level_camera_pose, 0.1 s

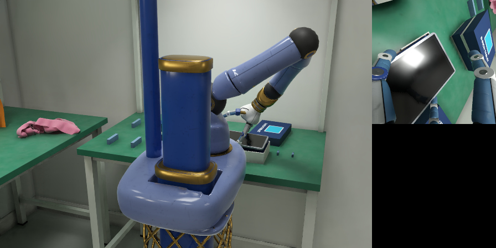R 191 569 1554, -57 78 27, -3 -35 94, 142, tips 0 -87 143, 71 41 147, -67 38 146. Base. Camera 1463, 0 32 95, 100 1 0
R548642639443578527497465594142t500500500i500500500m500500500 B500500500

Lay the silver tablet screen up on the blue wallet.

R548643638443578527496465594133t500509503m511487504
